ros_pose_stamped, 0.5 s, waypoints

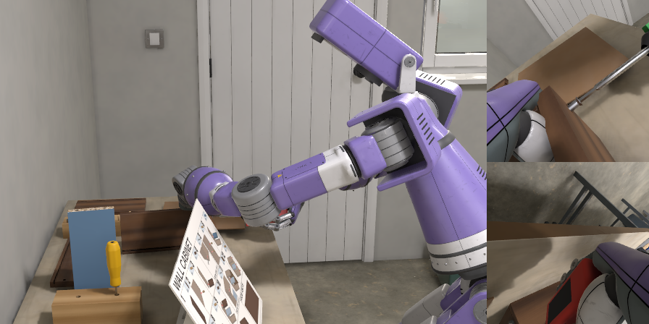R 468 -39 77, 82 57 -6, -50 66 -55, 35, tips 7 22 123, 27 68 125, 6 75 125, -14 64 121. L 620 75 39, -1 -2 -100, -49 87 -1, 11, tips 11 -31 124, 20 -57 125, 4 -57 123, -12 -55 121. Base. Camera -242 1607 791, 40 -87 -29, -91 -42 -1
right_pose: {position: {x: 0.4680, y: -0.0387, z: 0.0774}, orientation: {x: -0.410, y: 0.602, z: 0.006, w: 0.686}}
right_gripper: {position: 0.0345}
right_thumb: {thumb_x: 0.0068, thumb_y: 0.0217, thumb_z: 0.1229}
right_index: {index_x: 0.0271, index_y: 0.0676, index_z: 0.1249}
right_middle: {middle_x: 0.0060, middle_y: 0.0748, middle_z: 0.1254}
right_ring: {ring_x: -0.0135, ring_y: 0.0642, ring_z: 0.1210}
left_pose: {position: {x: 0.6202, y: 0.0754, z: 0.0391}, orientation: {x: 0.255, y: -0.967, z: 0.007, w: 0.006}}
left_gripper: {position: 0.0110}
left_thumb: {thumb_x: 0.0108, thumb_y: -0.0309, thumb_z: 0.1242}
left_index: {index_x: 0.0202, index_y: -0.0572, index_z: 0.1248}
left_middle: {middle_x: 0.0040, middle_y: -0.0565, middle_z: 0.1234}
left_ring: {ring_x: -0.0122, ring_y: -0.0547, ring_z: 0.1209}
base: {forward: 0.0000, left: 0.0000, turn_left: 0.000}

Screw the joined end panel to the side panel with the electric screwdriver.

right_pose: {position: {x: 0.4795, y: -0.0331, z: 0.0792}, orientation: {x: -0.401, y: 0.608, z: 0.014, w: 0.685}}
right_gripper: {position: 0.0198}
right_thumb: {thumb_x: 0.0213, thumb_y: 0.0709, thumb_z: 0.0987}
right_index: {index_x: 0.0204, index_y: 0.0408, index_z: 0.1140}
right_middle: {middle_x: 0.0048, middle_y: 0.0549, middle_z: 0.1191}
right_ring: {ring_x: -0.0124, ring_y: 0.0601, ring_z: 0.1200}
left_pose: {position: {x: 0.6124, y: 0.0721, z: 0.0192}, orientation: {x: 0.249, y: -0.968, z: 0.007, w: -0.001}}
left_gripper: {position: 0.0000}
left_thumb: {thumb_x: 0.0174, thumb_y: -0.0584, thumb_z: 0.1142}
left_index: {index_x: 0.0200, index_y: -0.0453, index_z: 0.1201}
left_middle: {middle_x: 0.0042, middle_y: -0.0536, middle_z: 0.1222}
left_ring: {ring_x: -0.0119, ring_y: -0.0529, ring_z: 0.1201}
